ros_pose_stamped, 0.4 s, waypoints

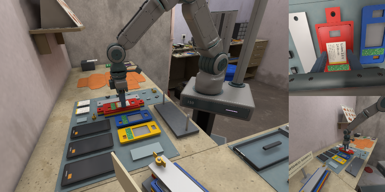R 437 -332 44, 0 0 -100, 69 72 0, 49. Base. Camera 879 37 371, -77 -43 -47, -47 88 -4
pose: {position: {x: 0.4371, y: -0.3318, z: 0.0436}, orientation: {x: -0.373, y: -0.928, z: -0.001, w: 0.002}}
gripper: {position: 0.0491}
base: {forward: 0.0000, left: 0.0000, turn_left: 0.000}

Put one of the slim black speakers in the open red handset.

pose: {position: {x: 0.4360, y: -0.3327, z: 0.0484}, orientation: {x: -0.365, y: -0.931, z: -0.001, w: 0.002}}
gripper: {position: 0.0363}
